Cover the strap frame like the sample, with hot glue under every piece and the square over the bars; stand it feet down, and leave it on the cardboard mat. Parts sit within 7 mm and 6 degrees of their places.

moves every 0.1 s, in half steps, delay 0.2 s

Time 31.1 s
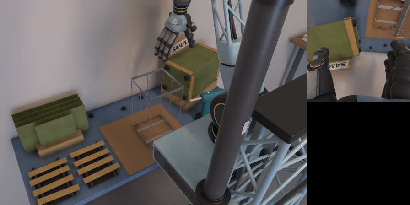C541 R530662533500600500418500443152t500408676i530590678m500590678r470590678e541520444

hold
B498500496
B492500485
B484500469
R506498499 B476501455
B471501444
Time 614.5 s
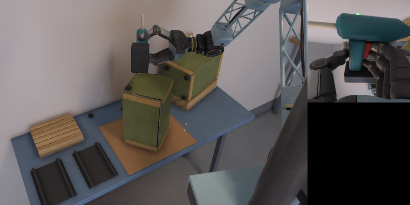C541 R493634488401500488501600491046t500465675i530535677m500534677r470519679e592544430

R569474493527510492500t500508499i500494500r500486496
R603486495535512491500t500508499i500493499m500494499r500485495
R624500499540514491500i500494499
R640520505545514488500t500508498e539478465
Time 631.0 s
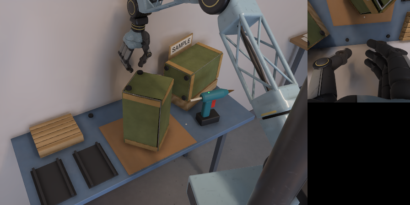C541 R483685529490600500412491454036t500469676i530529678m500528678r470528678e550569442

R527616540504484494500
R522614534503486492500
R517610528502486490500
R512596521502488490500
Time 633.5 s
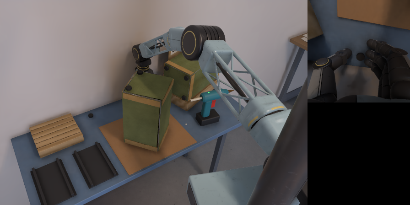C541 R492741543501600500421501438036t500469676i530528678m500529678r470528678e544613458

R523498503
R527498501
R526498499
R514488498
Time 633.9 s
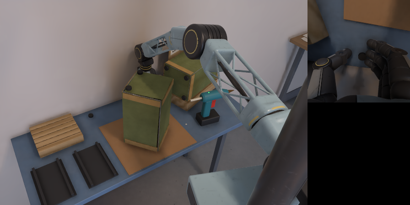C541 R495741544501600501421501439036t500469676i530528678m500529678r470528678e546612458

R501476497
R497460499
R500450500
R503444501
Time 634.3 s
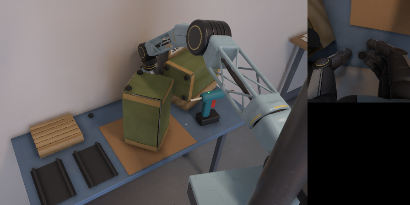C541 R498737543501600501421501439036t500469676i530528678m500529678r470528678e548606458

R503446501
R501468502
hold
R500502500
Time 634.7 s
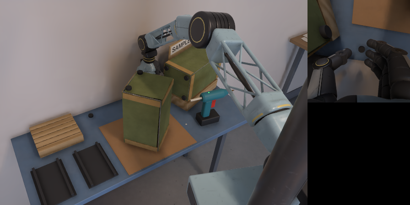C541 R499726544501600501421501438036t500469676i530528678m500529678r470528678e549599457

hold
R499492498502500499500t500498500i500502500m500501500r500502500
R487468491509498496500t500495500i500505500m500505500r500505500
R471436480514498492500t500491500i500509500m500508500r500509500
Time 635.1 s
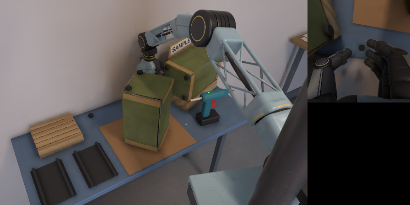C541 R499726544501600501421501439036t500469676i530528678m500529678r470528678e549599456

R455408468512500492500t500489500i500511500m500511500r500511500
R450398461t500488500i500511500m500512500r500511500
R451394454498506501500t500491500i500509500r500509500
R454390446489510505500t500494500
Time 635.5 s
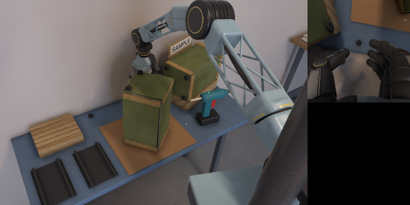C541 R492711539505599509422510438054t500461676i530538678m500538678r470538678e543583448

R460388441483512506500
R468390440478514510500i500501500
R478390433473516512500m500501500
R488390431469518514500
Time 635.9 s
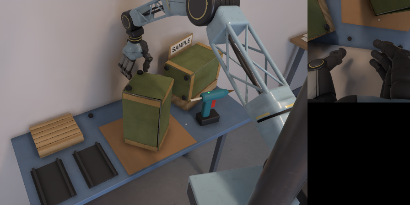C541 R482688527502600501417502444067t500454676i530545678m500544678r470545678e545570441

R501392429465522516500
R515396425463524519500e557450485
R533402422458526523500
R546408422454530525500
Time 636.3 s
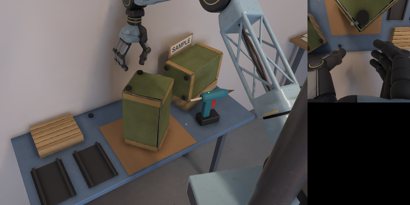C541 R480667513492598483412485455068t500453676i530545678m500545678r470545678e552561438

R562420424452534526500
R573430423451536529500
R583444427451536529500e583450465
R590458433451538529500e567454459
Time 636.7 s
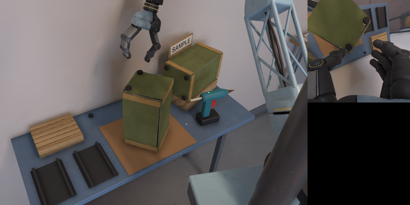C541 R489648496470586460410461483068t500453676i530545678m500545678r470545678e570549433

R595476437454540530500e577464465
R604490444454542530500
R613504449456546529500
R615518453455548527500
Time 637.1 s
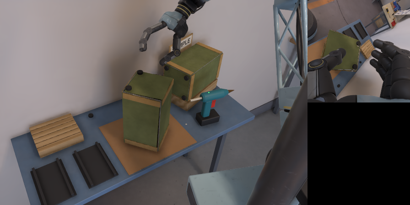C541 R509637479437558448423443529068t500453676i530545678m500545678r470545678e592537422

R617532454455550527500
R619548462458552528500
R615562468461554524500
R609574475463554521500e587538518
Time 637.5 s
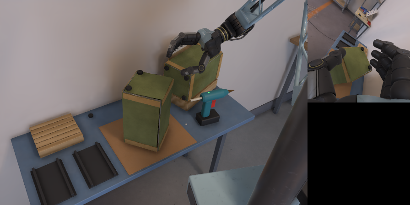C541 R530640470414531460449445566068t500453676i530545678m500545678r470545678e607536419

R603584480467554519500e588552524
R594594488468556517500e593564530
R584602497471556513500e592576533
R576606503474554512500e588586535
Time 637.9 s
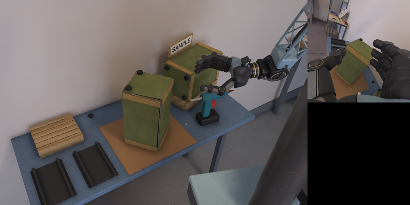C541 R556658465400506499497464593068t500453676i530545678m500545678r470545678e632548424

R565610508475552509500
R554612513476552506500
R545610517480552505500
R536608521484552503500
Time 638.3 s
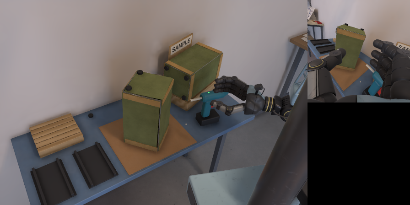C541 R572681468408501538537485591068t500453676i530545678m500545678r470545678e651568432

R527604525486550502500
R516596530487550501500e531612534
R508590532489552500500
R497574532493554499500
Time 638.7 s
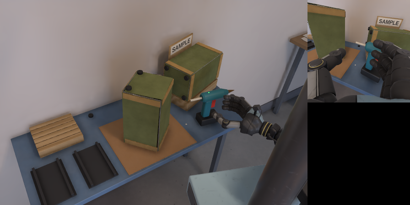C541 R580704473428505569569497572068t500453676i530545678m500545678r470545678e662593438

R492558532496554500500
R492540526497544499500
R493518514499524498500
hold
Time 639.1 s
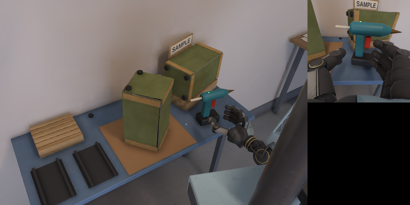C541 R581720480459508591591500541068t500453676i530545678m500545678r470545678e664617444

hold
hold
hold
hold
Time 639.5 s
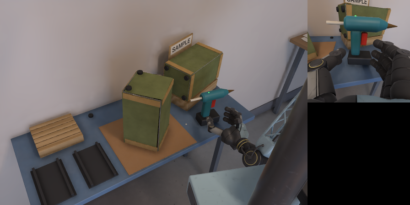C541 R581721481465509593594500535068t500453676i530545678m500545678r470545678e663619445

R498500501
hold
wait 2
R491502528
R481504555500502500500
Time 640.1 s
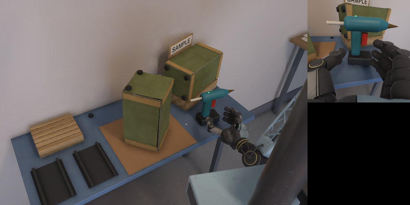C541 R580721481465509593594500535068t500453676i530545678m500545678r470545678e663619445

R476506568
R476506564
R480504553
R483502541
